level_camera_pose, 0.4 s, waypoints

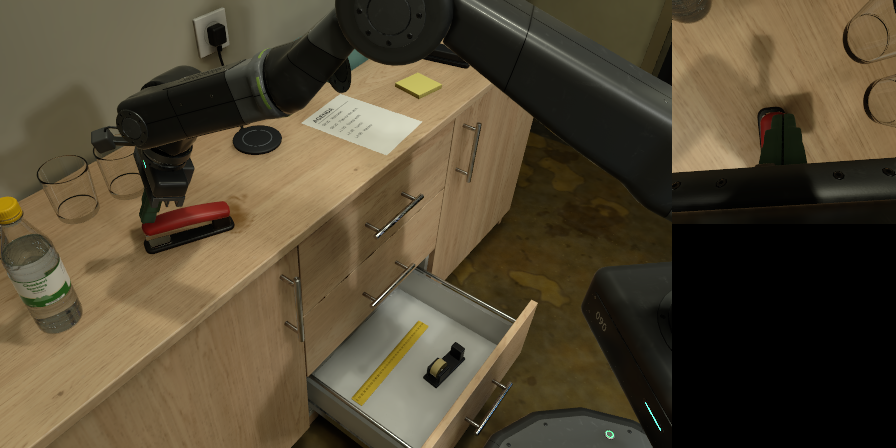R -299 598 687, -40 92 2, -41 -20 89, 0. Camera 1394, 0 67 74, 100 1 0
R425650422460592502459480589000

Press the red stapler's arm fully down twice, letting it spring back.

R425654421460592502459480589005
